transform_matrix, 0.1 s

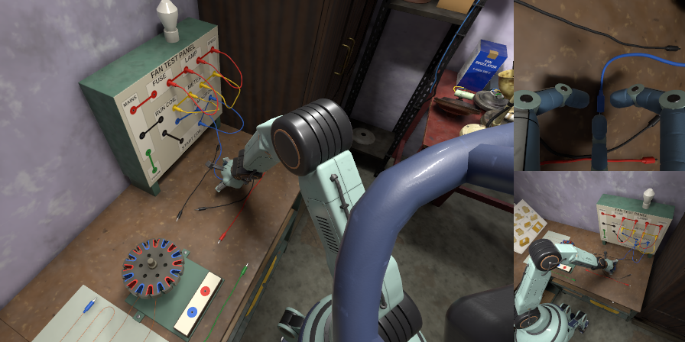R 491 -289 37, 48 -24 -84, -21 -97 16, 27, tips 0 -21 133, 19 11 133, -18 11 132. Base. Camera 140 236 852, 26 -58 -77, -88 -46 5
matrix: 0.853 -0.209 0.479 0.491 -0.101 -0.965 -0.242 -0.289 0.513 0.158 -0.844 0.037; gripper: 0.027; thumb: 0.000 -0.021 0.133; index: 0.019 0.011 0.133; middle: -0.018 0.011 0.132
base: 0.000 0.000 0.000

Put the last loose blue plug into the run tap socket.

matrix: 0.808 -0.083 0.583 0.493 -0.013 -0.992 -0.123 -0.292 0.589 0.092 -0.803 0.038; index: 0.018 0.011 0.133; middle: -0.018 0.010 0.133
